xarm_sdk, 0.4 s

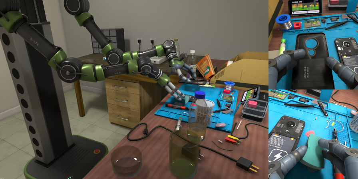R 739 149 43, 79 -3 -61, 17 -95 27, 21, tips 0 -19 146, 12 17 146, -12 21 147. L 751 328 80, 77 -9 -63, -21 -97 -12, 45, tips 0 32 145, 12 -23 145, -12 -38 147. Camera 933 -690 420, -44 82 -37, 89 46 -4
right.set_servo_cartesian([738.7, 148.6, 43.2, 156.6, -48.0, 27.8])
right.set_gripper_position(139)
right.move_thumb(0.0, -18.8, 146.0)
right.move_index(11.5, 17.2, 146.5)
right.move_middle(-11.5, 20.8, 147.3)
left.set_servo_cartesian([751.0, 327.8, 80.2, -169.2, -50.1, -20.4])
left.set_gripper_position(305)
left.move_thumb(0.0, 31.9, 144.9)
left.move_index(11.5, -22.7, 145.1)
left.move_middle(-11.5, -38.1, 146.9)

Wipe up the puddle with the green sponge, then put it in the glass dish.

right.set_servo_cartesian([735.9, 149.1, 25.1, 157.3, -47.7, 27.3])
right.set_gripper_position(113)
right.move_thumb(0.0, -17.0, 145.5)
right.move_index(11.5, 17.3, 146.4)
right.move_middle(-11.5, 16.6, 146.3)
left.set_servo_cartesian([750.8, 327.7, 80.4, -169.1, -50.1, -20.4])
left.set_gripper_position(206)
left.move_thumb(0.0, 26.9, 143.9)
left.move_index(11.5, -23.1, 145.1)
left.move_middle(-11.5, -28.1, 145.7)
